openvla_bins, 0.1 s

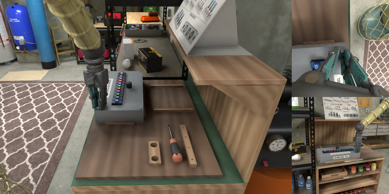R -191 23 871, -1 87 50, -95 -17 28, 16. Camera 558, 1 -86 -50

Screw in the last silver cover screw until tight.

125 128 128 129 90 106 36
